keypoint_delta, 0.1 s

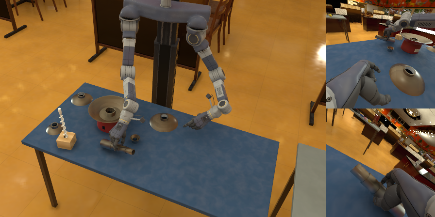R -170 1278 1176, -6 98 -20, -51 -20 -84, 23, tips 16 20 124, 14 72 125, 6 45 63, -10 42 56, -22 42 51. L 235 1259 1384, -53 73 44, 64 0 77, 49, tips 15 -3 124, 15 -91 125, 6 -44 74, -10 -40 66, -22 -39 60. Base. Camera 1338, 4 64 77, 100 -6 0

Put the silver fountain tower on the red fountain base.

R485462510519493479534501504t502531490i505471490m500500500r499501500l500500500 L500500501497499496503499503t500500500i500500500m500500500r500500500l500500500 B500500500
